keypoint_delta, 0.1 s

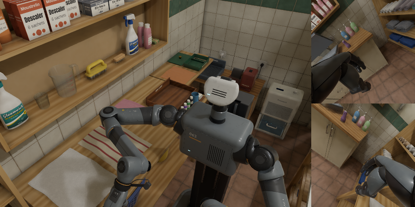R -149 917 436, 0 100 0, -57 0 -82, 42, tips 17 18 123, 26 76 125, 6 76 124, -13 40 67. L 113 916 252, 1 100 0, 57 0 82, 42, tips 17 -17 124, 26 -76 125, 6 -76 125, -15 -77 121. Base. Camera 1969, 0 62 78, 100 0 0

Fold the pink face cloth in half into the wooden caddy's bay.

R502498503497501495502500502t500500500i500500500m500500500r500500500 L502498503502501503497500495t500500500i500500500m500500500r500500500 B500500499
